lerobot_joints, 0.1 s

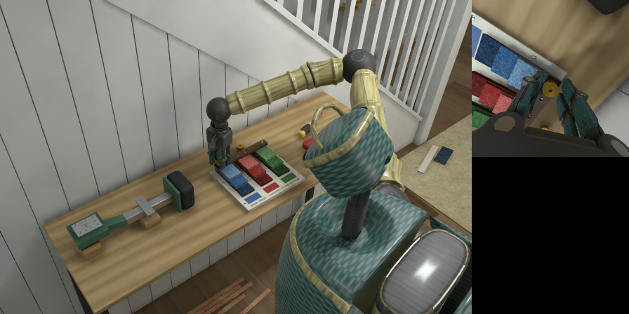R joints 117 47 58 111 -77 -73 140, 701 -220 76, 0 0 -100, 99 11 0, 36. Torso joints 580. Camera -238 686 1289, 51 -53 -68, -72 -69 1
{"j1.pos": 116.7, "j2.pos": 47.4, "j3.pos": 57.9, "j4.pos": 110.5, "j5.pos": -77.0, "j6.pos": -73.2, "j7.pos": 139.7, "grip.pos": 32, "t1.pos": 579.6}

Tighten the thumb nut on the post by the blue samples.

{"j1.pos": 116.7, "j2.pos": 47.4, "j3.pos": 57.9, "j4.pos": 110.5, "j5.pos": -77.0, "j6.pos": -73.2, "j7.pos": 139.5, "grip.pos": 32, "t1.pos": 579.6}
